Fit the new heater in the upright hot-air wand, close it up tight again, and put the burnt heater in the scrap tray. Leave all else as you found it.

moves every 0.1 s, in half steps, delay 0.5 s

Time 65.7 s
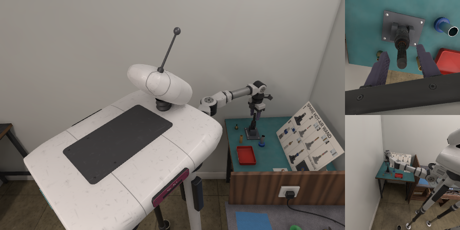C537 R613748552500600500536500407048e533686511

hold
R501494499
R500476497
R500458492
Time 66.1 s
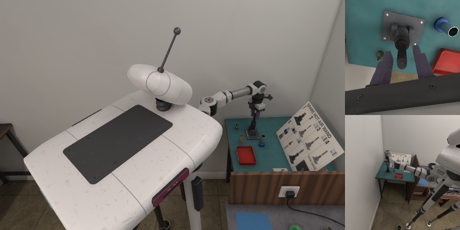C537 R613748553500600500536500407028e533686511

R501456473
R503466453
R503484431
R502502414
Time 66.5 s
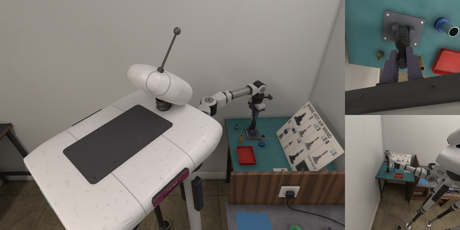C537 R613747553500600500536500407014e533685511

R505512402
R506518395e486514506
R506534398
R507552407
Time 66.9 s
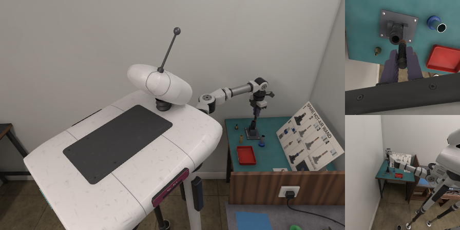C537 R614739545500600500536500407014e529681512

R506574428
R503592450
R501602473
R500600489
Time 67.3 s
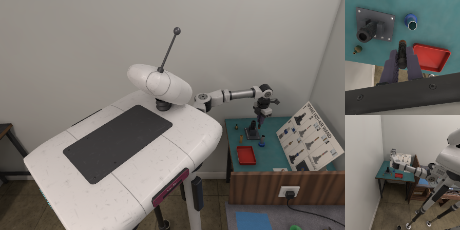C537 R615742524500600501536500407014e525684514

R500582500
R500556500
R500526500
hold
